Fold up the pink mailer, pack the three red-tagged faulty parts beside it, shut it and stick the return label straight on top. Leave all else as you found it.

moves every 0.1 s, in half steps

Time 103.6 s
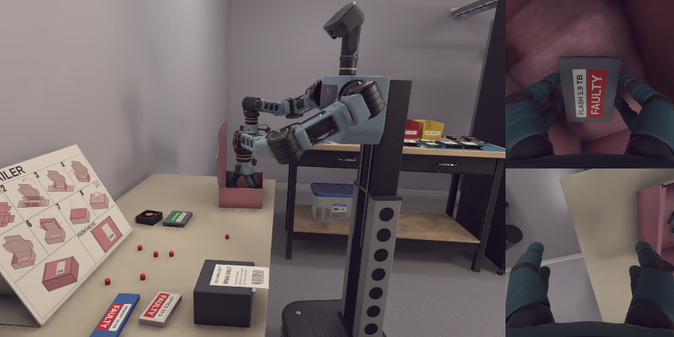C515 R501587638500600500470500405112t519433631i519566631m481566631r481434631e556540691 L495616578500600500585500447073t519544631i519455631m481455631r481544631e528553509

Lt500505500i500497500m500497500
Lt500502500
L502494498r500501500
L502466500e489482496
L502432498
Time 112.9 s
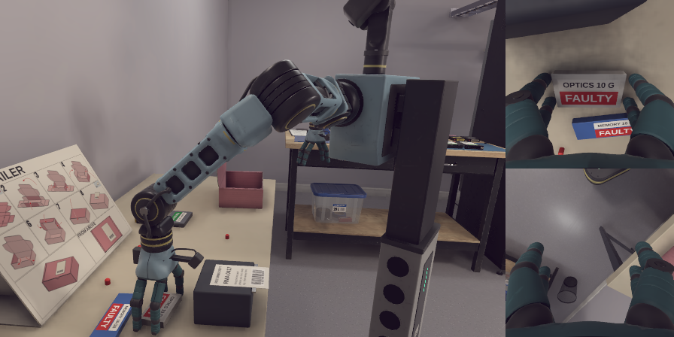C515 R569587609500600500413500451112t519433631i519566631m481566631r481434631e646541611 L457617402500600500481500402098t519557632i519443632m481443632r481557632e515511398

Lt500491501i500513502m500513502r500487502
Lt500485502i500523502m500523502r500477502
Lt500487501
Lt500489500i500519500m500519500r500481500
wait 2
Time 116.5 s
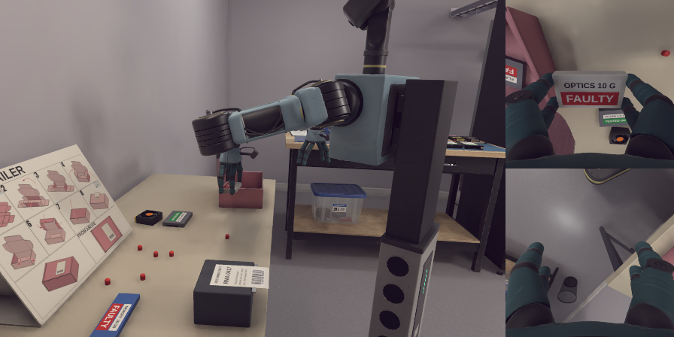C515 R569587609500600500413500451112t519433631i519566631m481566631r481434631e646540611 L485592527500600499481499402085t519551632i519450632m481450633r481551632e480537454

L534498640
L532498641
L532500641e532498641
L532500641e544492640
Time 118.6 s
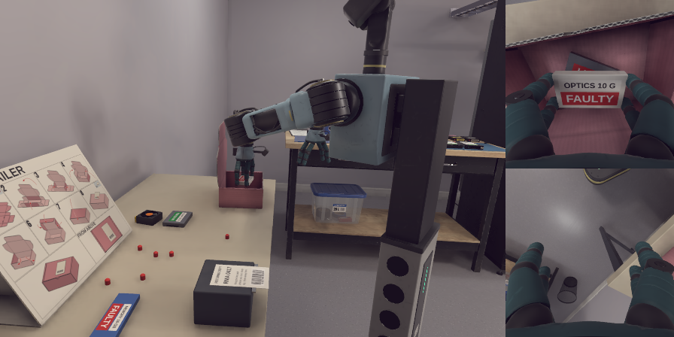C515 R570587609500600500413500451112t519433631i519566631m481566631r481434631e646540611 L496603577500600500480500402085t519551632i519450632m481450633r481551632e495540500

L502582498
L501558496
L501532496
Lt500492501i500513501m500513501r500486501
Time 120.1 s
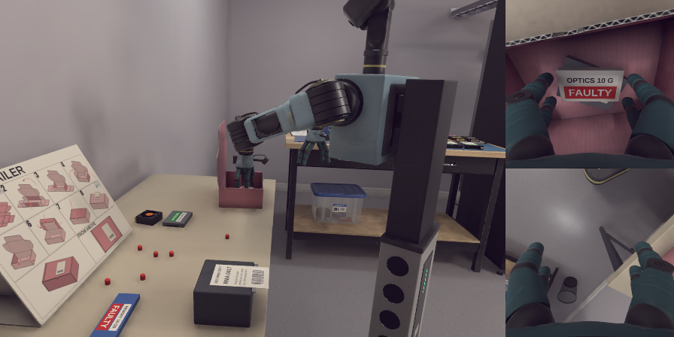C515 R570588609500600500413500451112t519433631i519566631m481566631r481434631e646540611 L496607577500600500480500402096t519556631i519444632m481443632r481557632e497543500

L495398452498490498500t500501499i500498498m500499498r500502498e452462458
L491414416495482497500t500496501i500504501m500503501r500496501
L486438383495476497500t500498501i500502500m500502500r500498500
L482460361493470495500r500499500
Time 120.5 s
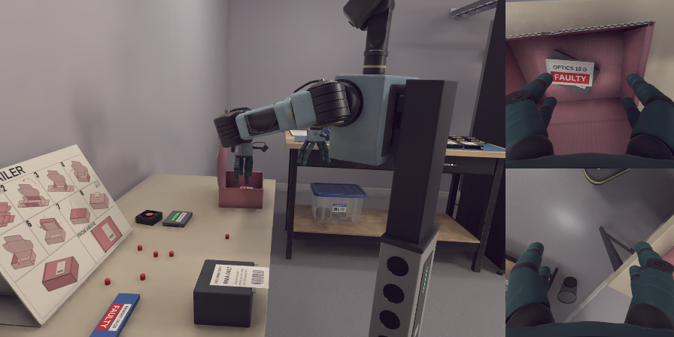C515 R570587609500600500413500451112t519433631i519566631m481566631r481434631e646540611 L495594565501600499489500401094t519555632i519445632m481444632r481555632e489539491

L478470349493468495500t500500499i500500499m500501499r500499499
L478478345493466495500t500497500i500504501m500503501r500496501
L478484345493466495500t500499500i500501500m500502500r500499500
L478490345493464495500t500497501i500506501m500506501r500494501e481490355
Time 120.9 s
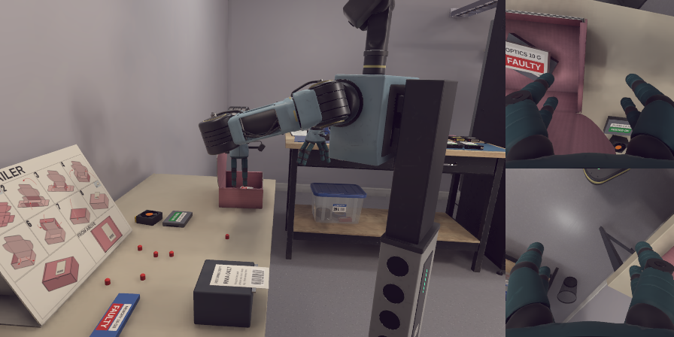C515 R570587609500600500413500451112t519433631i519566631m481566631r481434631e646540611 L491591542503600497507497400091t519554632i519447632m481446632r481553632e482539470

L476494346493464497500t500499499i500501499m500501499r500499499e492482355
L474498346495464497500t500497500i500504500m500503500r500496500
L471502345496464499500t500499499i500499499m500500499r500501499
L467506345496464499500
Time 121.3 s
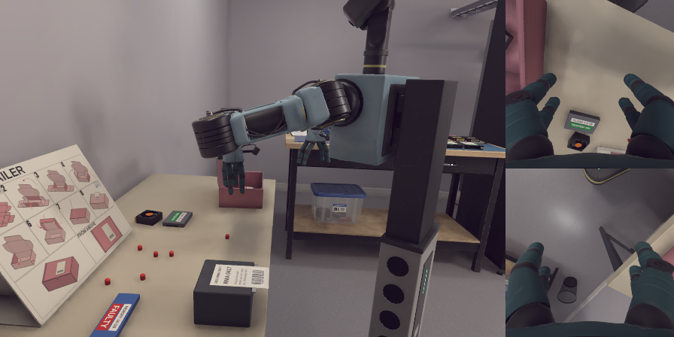C515 R570587609500600500413500451112t519433631i519566631m481566631r481434631e646540611 L488590521505600497524496403085t519551631i519450632m481449632r481550631e481536446

L466510348496462501500i500500499r500500499
L462510348498462500500m500501500r500499500
L460512351498462500500t500498500i500501500
L456510351500462500500i500501500m500502500r500499500
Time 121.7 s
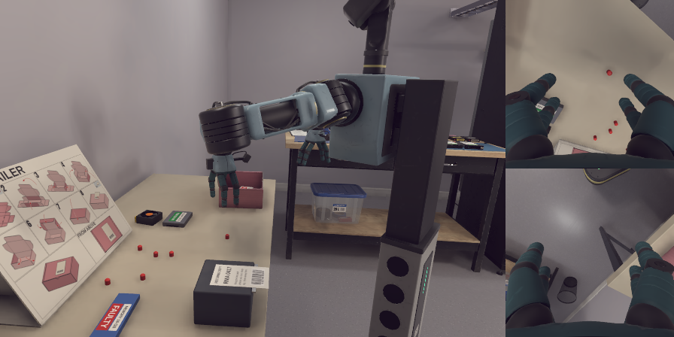C515 R569587609500600500413500451112t519433631i519566631m481566631r481434631e646540611 L481592495505600497545495411085t519550631i519449631m481449631r481550631e488529424

L455510354500460502500i500502500m500501500
L451506355500458502500t500495501i500508501m500506501r500493501
L449504355500458502500t500499500i500501500m500501500r500499500
L445500356500458502500t500495500i500506500m500506500r500494500
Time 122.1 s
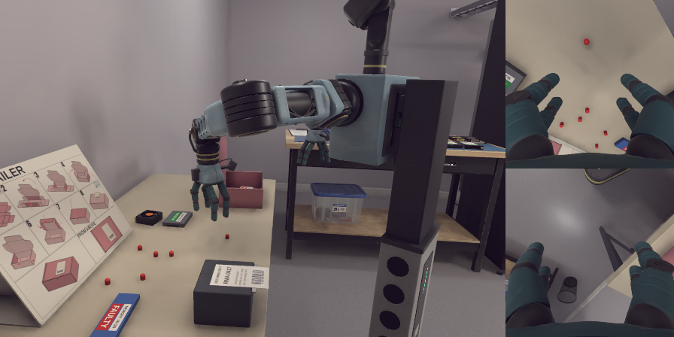C515 R569587609500600500413500451112t519433631i519566631m481566631r481434631e646540611 L473594473505600499563496423078t519547631i519453631m481452632r481547631e500518408

L443498358501458504500t500499500i500501500m500501500r500499500e570446450
L439496359501458504500t500496500i500506500m500504500r500495500
L440494361501456504500t500499500i500501500m500500499r500499500
L438492361501456504500i500499500m500501500
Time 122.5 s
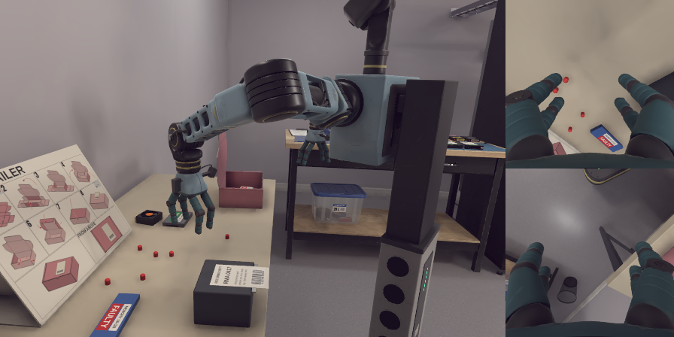C515 R569587609500600500413500451112t519433631i519566631m481566631r481434631e646541611 L465593454504600501578498437071t519544631i519457631m481455631r481544631e511510401

L438492361498456502500t500499500i500501500r500499500
L438492361498456502500t500499500i500499500m500501500r500500499
L438492361498456502500i500501500r500499500
L438494361498458502500t500496500i500507500m500507500r500494500
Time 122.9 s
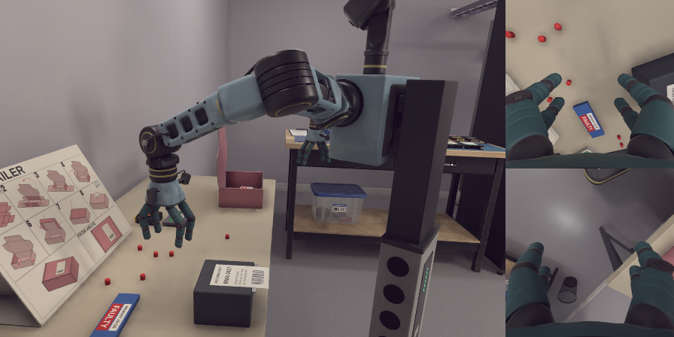C515 R569587609500600500413500451112t519433631i519566631m481566631r481434631e646541611 L455592432503600502590499457071t519543631i519456631m481456631r481544631e515507399

L438494361496458503500t500498500i500502500m500503500r500498500
L440496361496458503500t500496500i500505500m500505500r500494500
L440498361496458503500t500499500i500501500m500501500r500498500
L442500360496458503500i500499500r500501500
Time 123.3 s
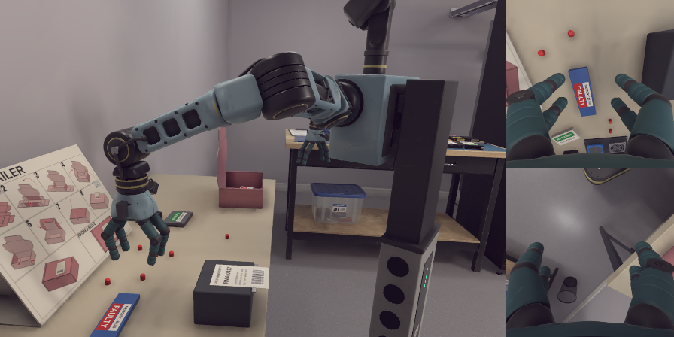C515 R569587609500600500413500451112t519433631i519566631m481566631r481434631e646541611 L443592408501600502598499482063t519540631i519461631m481460631r481539631e514508399

L445502370494460503500r500502500
L462502405494472503500i500499500
L478500445496484503500
L492500479
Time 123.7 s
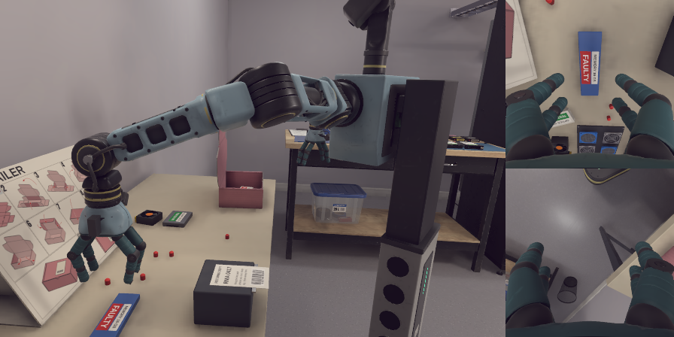C515 R569587609500600500413500451112t519433631i519566631m481566631r481434631e646541611 L437592393500600501600500496064t519540631i519460631m481460631r481540631e509512402

hold
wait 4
L502498502
R504500501
hold
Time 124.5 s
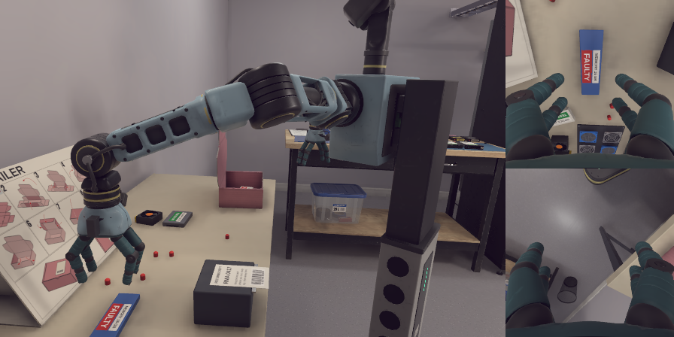C515 R569587609500600500413500451112t519433631i519566631m481566631r481434631e646541611 L437592393500600500600500497064t519540631i519460631m481460631r481540631e509512402

L504496501
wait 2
L502498502
hold
L502522502
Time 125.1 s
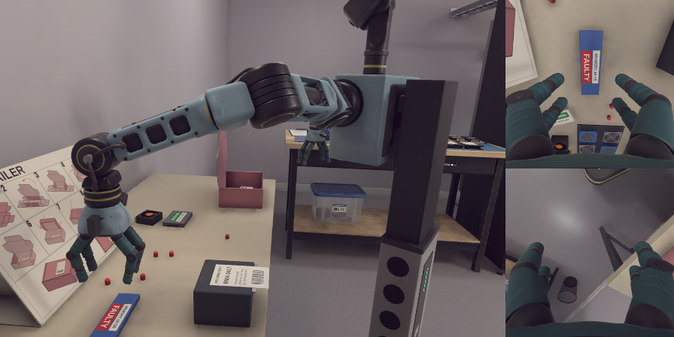C515 R570587609500600500413500451112t519433631i519566631m481566631r481434631e646540611 L437592393500600500600500497064t519540631i519460631m481460631r481540631e509512402

L504560501
L506598501
L506618501
L504614501t500498500i500503500m500503500r500497500
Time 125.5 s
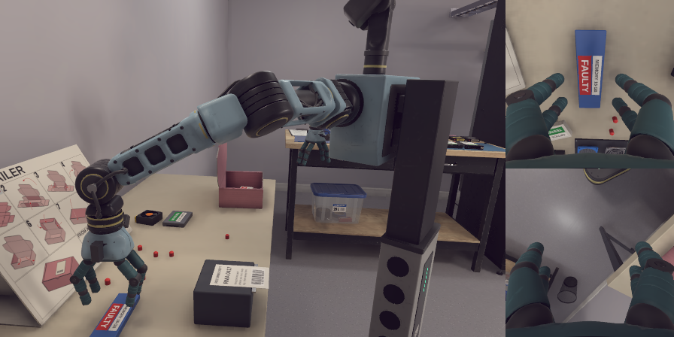C515 R570587609500600500413500451112t519433631i519566631m481566631r481434631e646540611 L437606394500600500600500497064t519540631i519460631m481460631r481540631e505516404

L504592501t500494499i500510499m500510499r500490499
L504564499t500498500i500503500m500503500r500497500
Lt500492500i500511499m500511499r500489499
Lt500500501i500498500m500498500r500502500
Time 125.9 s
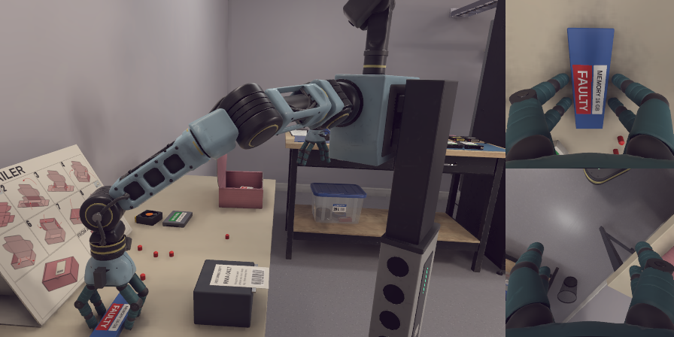C515 R569587609500600500413500451112t519433631i519566631m481566631r481434631e646540611 L437617394500600500600500497050t519534631i519468631m481468631r481532631e501521407

L502502500t500501500
L502502500500502500500t500498500i500503500m500503500r500497500
Lt500492499i500513498m500513498r500487498
Lt500487498i500521496m500521496r500479496
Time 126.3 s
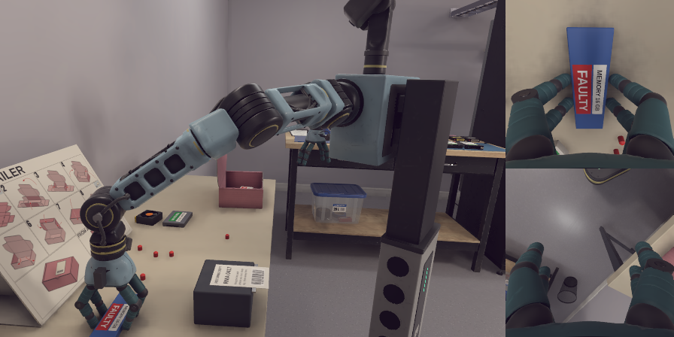C515 R570587609500600500413500451112t519433631i519566631m481566631r481434631e646540611 L437617393500600500600500496043t519531631i519471630m481471630r481529630e501521407

Lt500486497i500521495m500521495r500480495
Lt500494499i500509498m500510498r500489498
Lt500491498i500515496m500516496r500483496
Lt500490498i500517496m500518496r500481496
Lt500489498m500518495r500481495
hold
L502486502
L502458502
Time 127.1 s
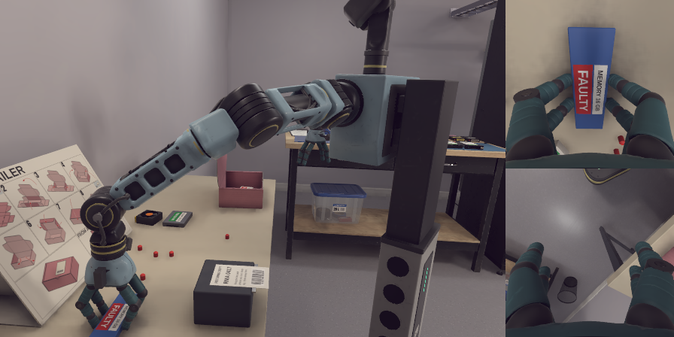C515 R570587609500600500413500451112t519433631i519566631m481566631r481434631e646540611 L437616394500600500600500496041t519529630i519472630m481472630r481529630e501521407

L510438521
L524430553
L541442590e551452466
L552456617e546460471
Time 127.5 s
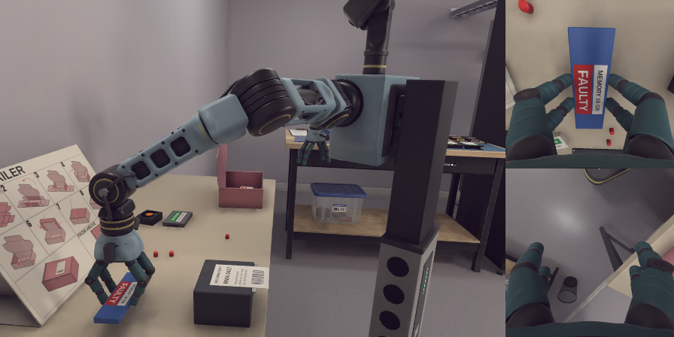C515 R570587609500600500413500451112t519433631i519566631m481566631r481434631e646540611 L440608399500600500600500496041t519529630i519472630m481472630r481529630e506515403

R502500502 L556468630
L558476636502500502500
L558480638
L560482637
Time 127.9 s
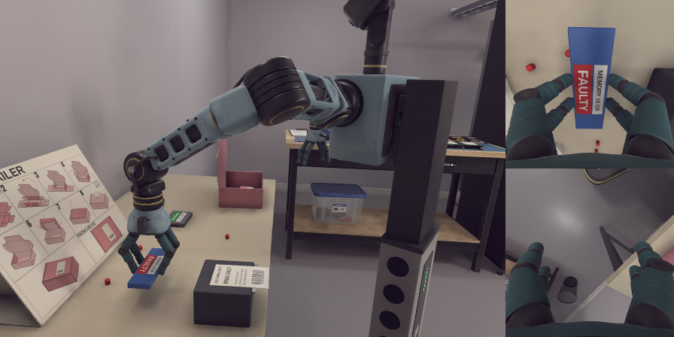C515 R569587609500600500413500451112t519433631i519566631m481566631r481434631e646540611 L449603422499600500600501496041t519529630i519472630m481472630r481529630e512510400

L560482637504498501500
L560482637
L560482637
L558482640
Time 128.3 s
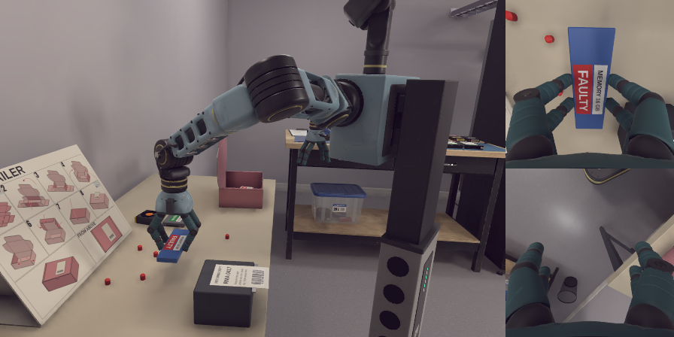C515 R570587609500600500413500451112t519433631i519566631m481566631r481434631e646540611 L458601443498600501600502497041t519529630i519472630m481472630r481529630e511509400

L560484637502500502500
L560484637
L562484635504500501500
L560484635504498501500
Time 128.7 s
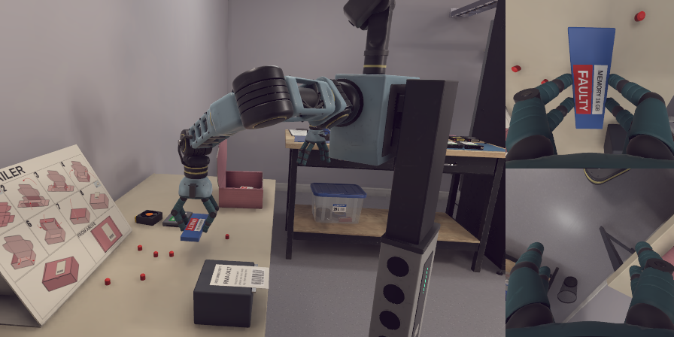C515 R570587609500600500413500451112t519433631i519566631m481566631r481434631e646540611 L466599462498600501600503497041t519529630i519472630m481472630r481529630e506513403

L562484635
L562486635
L560486635502500502500
L560486635502500502500e433564579
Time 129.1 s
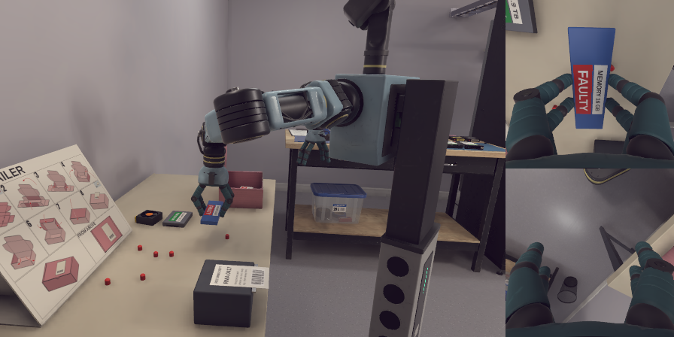C515 R570587609500600500413500451112t519433631i519566631m481566631r481434631e646540611 L476597486497600502600503498041t519529630i519472630m481472630r481529630e497522411

L558486636
L556486636
L554488637
L550490639
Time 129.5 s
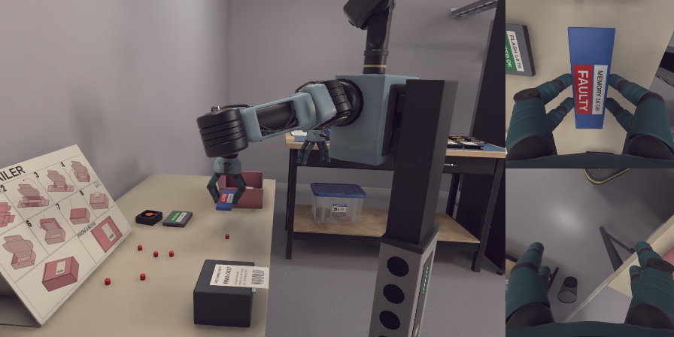C515 R570587609500600500413500451112t519433631i519566631m481566631r481434631e646540611 L483595505497600502600503498041t519529630i519472630m481472630r481529630e487532427

L546490640
L542490641e472542646
L538492641502500500500e483530650
L535492644500500498500e493520652
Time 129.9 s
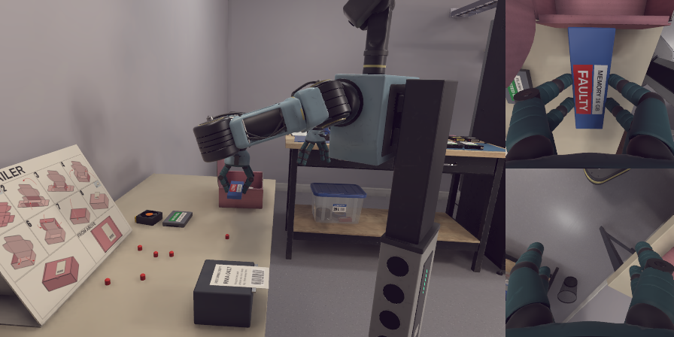C515 R570587609500600500413500451112t519433631i519566631m481566631r481434631e646540611 L490594530497600502600503498041t519529630i519472630m481472630r481529630e481539450

L529494645e506514652
L525492646500500498500e517510649
L523494644e527500648
L521494645500500498500
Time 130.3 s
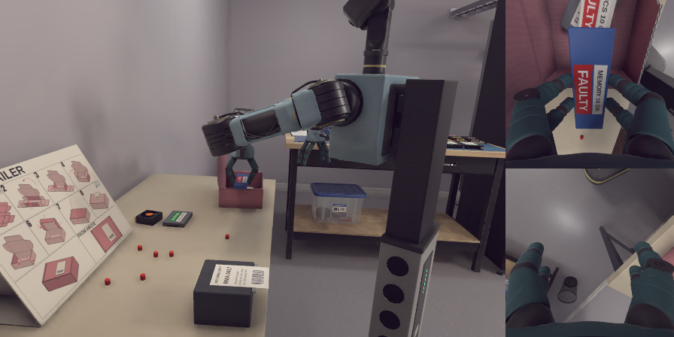C515 R570588609500600500413500451112t519433631i519566631m481566631r481434631e646540611 L494593550499600501600501498041t519529630i519472630m481472630r481529630e483541474

L516494643
L514494644500502498500
L510496620
L506498578
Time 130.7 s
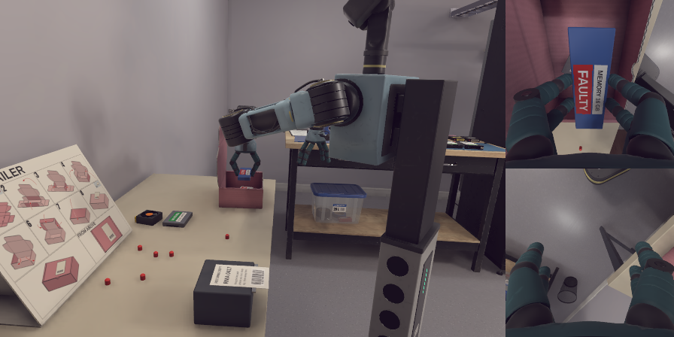C515 R570588609500600500413500451112t519433631i519566631m481566631r481434631e646540611 L497592574500600499600500497041t519529630i519472630m481472630r481529630e492539496

hold
hold
hold
L499498496
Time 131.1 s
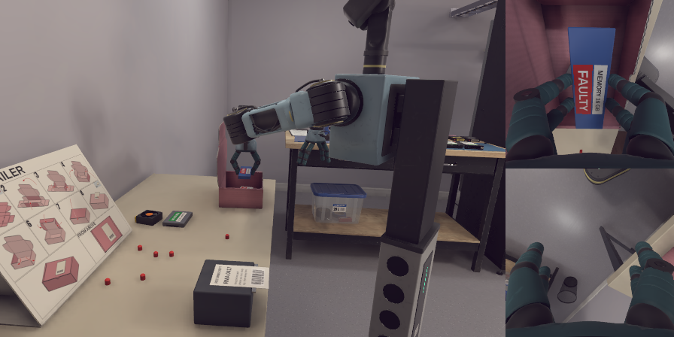C515 R570587609500600500413500451112t519433631i519566631m481566631r481434631e646540611 L497592577500600500600500497041t519529630i519472630m481472630r481529630e495538500

hold
hold
hold
L499498494
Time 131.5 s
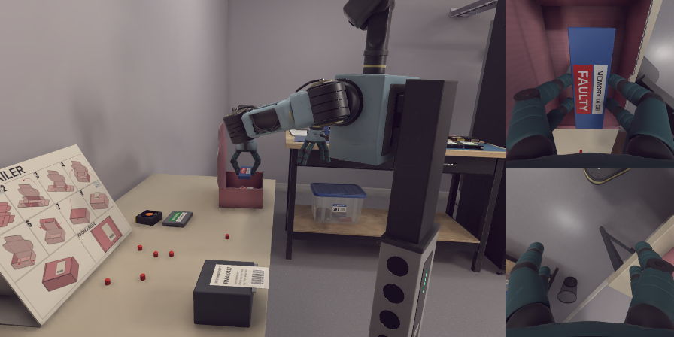C515 R570588609500600500413500451112t519433631i519566631m481566631r481434631e646540611 L497592577500600500600500497041t519529630i519472630m481472630r481529630e495538500

hold
R499498496
hold
hold
L500530498
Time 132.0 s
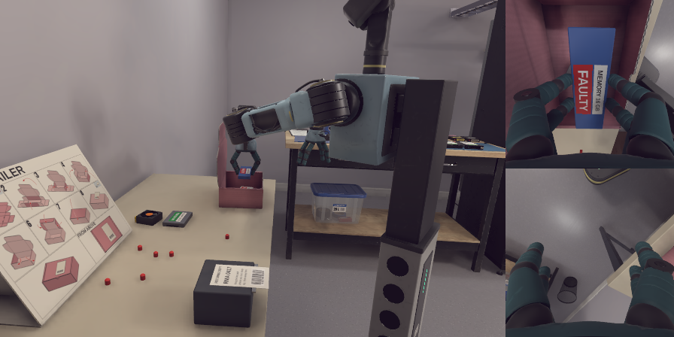C515 R570587609500600500413500451112t519433631i519566631m481566631r481434631e646540611 L497592577500600500600500497041t519529630i519472630m481472630r481529630e495538500

L502562498
L501582496
L501582496
L501566496
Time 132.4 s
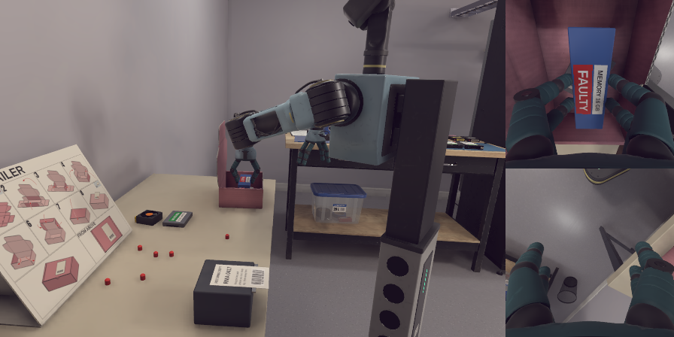C515 R570587609500600500413500451112t519433631i519566631m481566631r481434631e646540611 L497601577500600500600500497041t519529630i519472630m481472630r481529630e497542500

L501548496
L499528496
Lt500493499i500514497m500514497r500485497
L500504498t500497499i500505499m500505499r500495499
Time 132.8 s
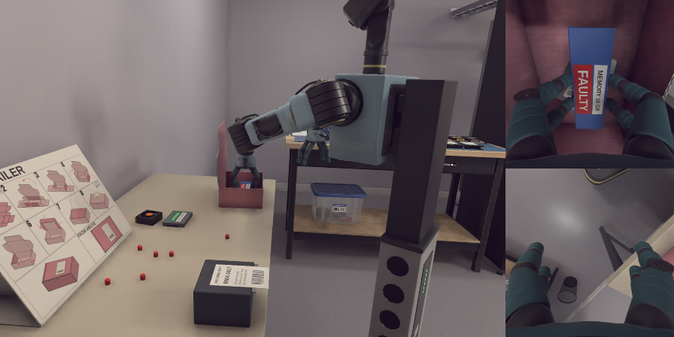C515 R570587609500600500413500451112t519433631i519566631m481566631r481434631e646540611 L497609577500600500600500497041t519529630i519472630m481472630r481529630e498545500

Lt500501500i500499500m500499500r500501500
Lt500503500i500497500m500497500r500503500
Lt500505500i500495500m500495500r500505500
Lt500506500i500492500m500493500r500507500
Li500494500r500505500
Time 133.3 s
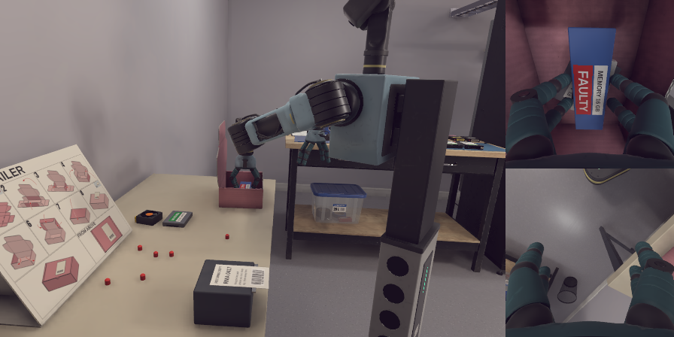C515 R570587609500600500413500451112t519433631i519566631m481566631r481434631e646540611 L497609577500600500600500497051t519534630i519467631m481467631r481534630e498545500

Lt500502501
R499498494t500506500i500495500m500495500r500505500 L501492496
R484498489500494500500t500504501i500494502m500495502r500506502 L501468496e490482502
R464498482500486500500t500504500i500496500m500497500r500504500 L500436498m500500501r500500501
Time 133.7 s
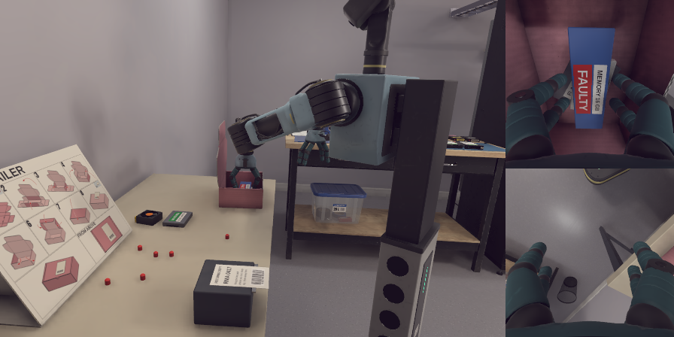C515 R569587609500600500413500451109t519438632i519562632m481562632r481438632e645541611 L497608577500600500600500497057t519537631i519464631m481463630r481536630e498544500

R449498479500480500500t500503499i500496499m500497499r500504499 L496402499501504506500
R443498476500478500500t500508499i500492499m500492499r500509499 L491380498500510512500t500499499i500502500m500502500r500498500
R440498474500478500500t500510499i500490499m500490499r500510499 L489368498501518518500t500499500i500501501m500501500r500499500
R440498472502476500500t500501500i500497500m500498500r500503500e432524504 L489362498500524522500m500501500r500499500
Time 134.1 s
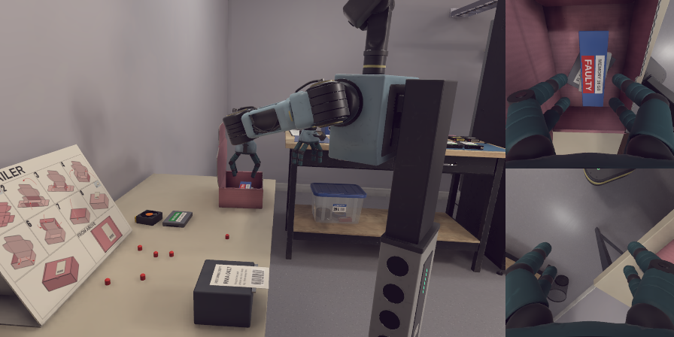C515 R561587606500600500419500442093t519445631i519555631m481555632r481446631e636547611 L496592577495600501600505493055t519536631i519465631m481464631r481536631e494537500

R440498472502476500500t500506501i500489501m500490501r500511501e430512507 L489360498500526524500t500499500m500501500
R440498472502476502500t500510500i500491500m500492500r500510500e435498510 L491360498500528524500i500501500r500499500
R440498474500478500500i500489500m500490500r500511500e436502506 L491360498502528520500t500496499i500507499m500507499r500493499
R440498474500478502500t500509499i500490499m500491499r500510499e436498504 L491360498501528516500t500499500i500501500m500501500r500499500
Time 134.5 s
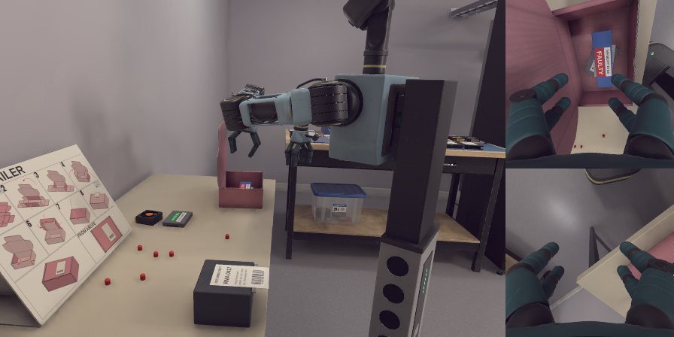C515 R552587602500600500427500432074t519455631i519545632m481546632r481456631e625549612 L494570577483598503596518479052t519534631i519466631m481466631r481534631e492527500

R440498474500478500500t500510500i500490500m500490500r500504500e435500502 L487360498503528514500t500496500i500506500m500506500r500494500
R440498474500476500500t500509500i500492500m500490500r500509500e437494501 L483360497502528512500t500499500i500501500m500501500r500499500
R442498474500478500500t500510500i500495500m500489500r500505500e436496497 L473362499503532508500i500499500m500499500r500501500
R445498476500478502500t500505500i500495500m500496500r500505500 L461366499503534506500t500499500i500499500m500499500r500501500
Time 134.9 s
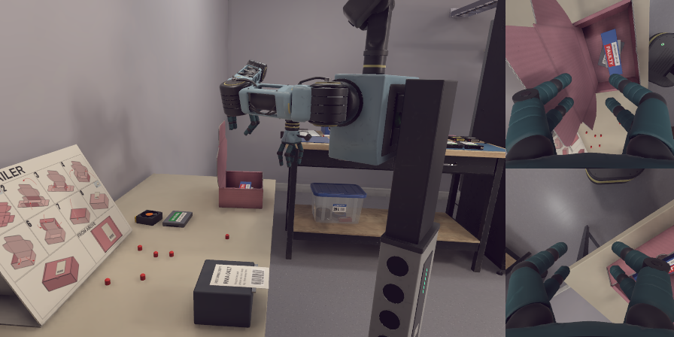C515 R542587599501600500436500423054t519466631i519535631m481535632r481464631e615548612 L491548578477597508590524465047t519532631i519469631m481469631r481531631e491516500

R460498481500484502500t500504500i500495500m500495500r500505500 L445374498503540506500
Ri500497499m500496499r500503499 L437384499505542505500
R491498494t500507499i500491499m500489498r500510499 L449418497503534506500
Rt500502499i500496499m500496499r500503499 L469452498
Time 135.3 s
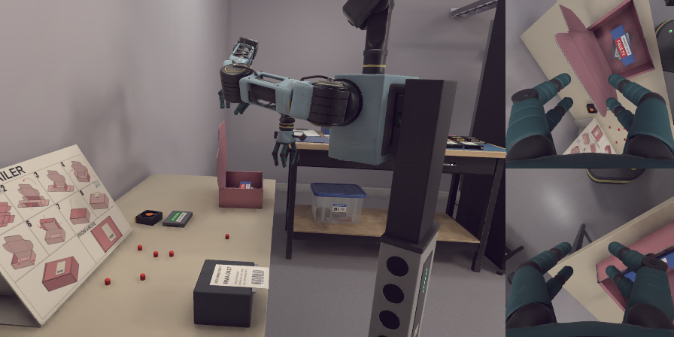C515 R537587597500600500441500419044t519470631i519530631m481529631r481469631e610548612 L482530578478596515580527447046t519531631i519468631m481468631r481532631e491507499

Rt500499500i500500501m500501500r500501500
Ri500503501
hold
hold
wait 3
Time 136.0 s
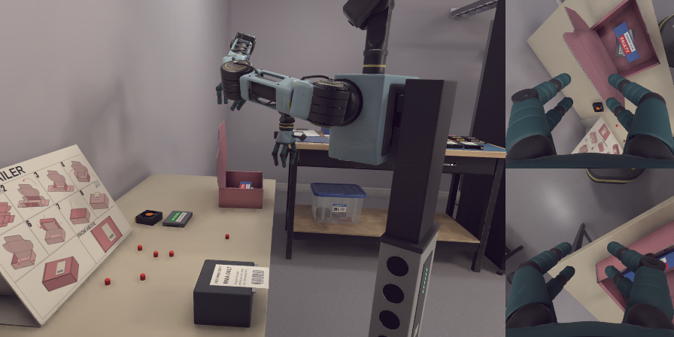C515 R537587597500600500441500419044t519470631i519530632m481530631r481471631e610548612 L480528578477596516578528444046t519531631i519468631m481468631r481532631e492506499

L503500495
hold
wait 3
B500495506
B501486515
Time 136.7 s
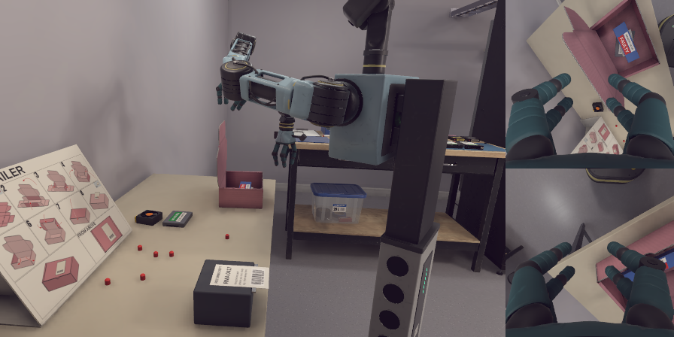C515 R537587597500600500442500419044t519470631i519530632m481530631r481471631e610548612 L481528578477596516578528444046t519531631i519468631m481468631r481532631e492506499

B502475528
B503466538
L505500507500500500500 B503457548
L505498503 B504450556
